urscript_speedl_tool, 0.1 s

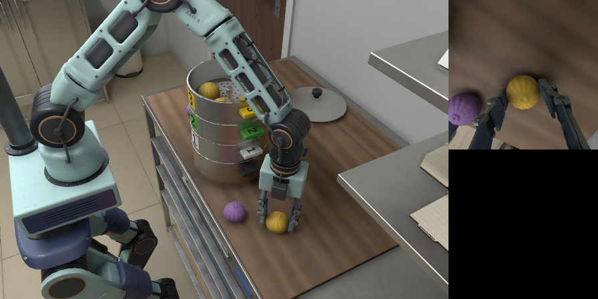R 121 751 582, 0 100 0, 95 0 -33, 56. Base. Camera 789, -1 67 75, 100 1 0

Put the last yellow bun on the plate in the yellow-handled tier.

speedl(in_tool([0.000, 0.000, -0.010, 0.00, 0.00, 0.00]), a=5)
rq_move(161)
set_base([0.000, 0.000, 0.00])
